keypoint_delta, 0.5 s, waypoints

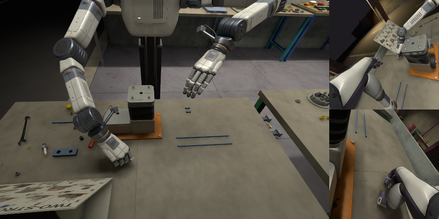R -146 620 306, 0 100 1, 86 1 -51, 10, tips 18 29 107, 18 65 108, 6 43 74, -10 41 66, -22 39 60. L 133 353 460, -11 98 -13, 64 18 75, 96, tips 15 19 119, 21 -112 121, 4 -112 122, -12 -113 118, -28 -111 98. Base. Camera 626, 3 72 69, 100 -5 0

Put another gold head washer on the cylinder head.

R500515501504499497496499502t499500500i500499500m500500499l500500500 L499500500t500500500r500500500l500500500 B500500500
